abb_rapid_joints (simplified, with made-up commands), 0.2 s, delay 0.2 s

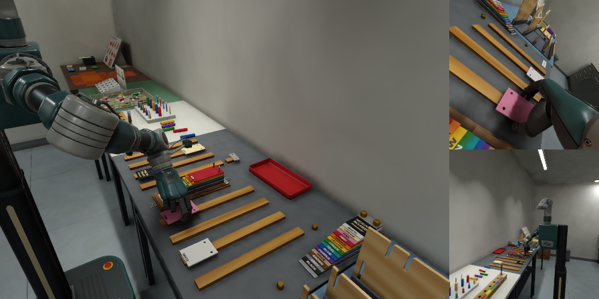R joints 86 78 -124 123 -138 91 -35, 351 -402 33, 0 -2 -100, 5 -100 2, 56, tips 15 10 125, 24 81 126, 6 81 125, -10 40 64, -21 39 58. Torso joints 762. Base. Camera 119 -1028 598, 47 75 -47, 85 -53 0
MoveAbsJ [86.3,78.1,-123.8,123.2,-137.5,90.5,-34.7], v10, fine, tool0;
g_MoveTo 56.2;
Set_thumb [15.0,9.9,124.6];
Set_index [23.7,81.0,125.6];
Set_middle [6.3,81.1,125.4];
Set_ring [-9.7,39.9,64.1];
Set_little [-21.3,39.4,57.7];
Set_torso [762.0];
Set_base [0.0,0.0,0.0];

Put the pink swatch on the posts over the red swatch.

MoveAbsJ [92.6,77.1,-116.6,126.1,-128.3,100.3,-38.4], v300, fine, tool0;
g_MoveTo 53.6;
Set_thumb [14.9,11.6,124.6];
Set_index [23.6,79.9,125.5];
Set_middle [6.3,80.0,125.3];
Set_ring [-9.8,40.0,64.5];
Set_little [-20.6,39.3,58.3];
